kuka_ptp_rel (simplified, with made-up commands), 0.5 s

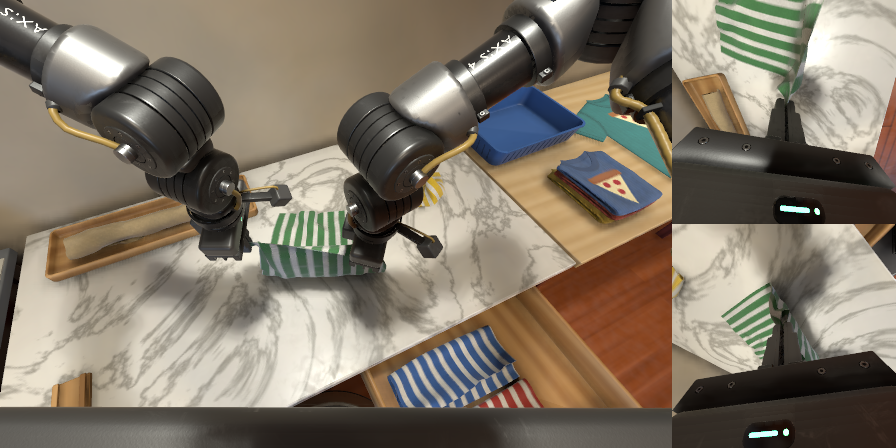R joints 110 1 -115 126 -64 -6 136, 405 -56 979, 18 0 -98, -95 26 -17, 3. L joints 115 19 -117 137 -64 -6 114, 403 159 1010, 17 0 -99, -99 0 -17, 2. Torso joints 777. Base. Head 0 54. Camera 123 0 1463, 58 0 -81, 0 -100 0

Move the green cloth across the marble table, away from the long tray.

R: PTP_REL {A1 -5.52, A2 -1.11, A3 -1.17, A4 0.92, A5 1.09, A6 -0.90, A7 1.60}
R: GRIP(5.1)
L: PTP_REL {A1 -6.05, A2 -1.41, A3 -1.44, A4 2.18, A5 0.98, A6 -2.42, A7 2.90}
L: GRIP(0.0)
